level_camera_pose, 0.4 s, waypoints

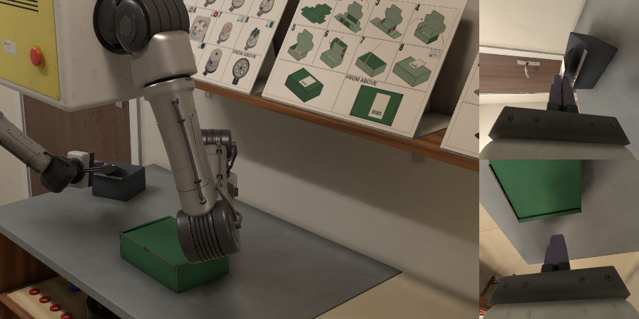R -50 692 1539, 0 100 0, 75 0 66, 0. L -395 730 1984, 40 18 90, -7 98 -16, 0. Base. Camera 855, 0 34 94, 100 -1 0
R487673635500600500575500566000 L401682746540518590493598484000 B500500500

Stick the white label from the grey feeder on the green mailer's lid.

R488673635 L410675725547520586490598483000
